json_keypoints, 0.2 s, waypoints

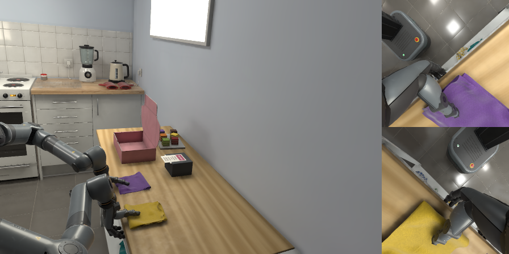R 542 17 768, 82 17 -55, -56 2 -83, 87, tips 16 -6 123, 28 97 125, 6 97 125, -17 97 121. L 544 241 769, 82 -9 -56, 57 1 82, 87, tips 17 6 123, 28 -96 125, 6 -97 125, -17 -96 121. Base. Camera 368 -857 1478, 39 86 -32, 92 -39 9
{"right": {"points": [444.6, -4.4, 834.7, 572.4, 15.8, 812.6, 512.4, 17.4, 724.4], "thumb": [16.3, -6.4, 123.2], "index": [28.1, 96.5, 124.7], "middle": [5.6, 97.0, 124.7], "ring": [-17.1, 96.8, 121.4]}, "left": {"points": [445.0, 252.0, 836.3, 573.8, 241.7, 812.8, 513.6, 240.7, 724.9], "thumb": [16.8, 6.4, 123.1], "index": [28.1, -96.4, 125.1], "middle": [5.6, -96.9, 124.7], "ring": [-17.0, -96.5, 121.4]}, "base": [0.0, 0.0, 0.000]}

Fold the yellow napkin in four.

{"right": {"points": [445.1, -4.5, 833.9, 571.7, 15.7, 809.6, 513.6, 17.2, 724.9], "thumb": [16.9, -2.6, 123.3], "index": [27.9, 96.7, 124.7], "middle": [5.6, 96.7, 124.7], "ring": [-16.8, 97.0, 121.4]}, "left": {"points": [445.6, 252.0, 835.7, 570.0, 241.6, 805.5, 517.9, 240.7, 730.1], "thumb": [16.8, 1.4, 123.9], "index": [27.8, -96.4, 125.1], "middle": [5.6, -96.8, 124.6], "ring": [-16.8, -96.7, 121.4]}}
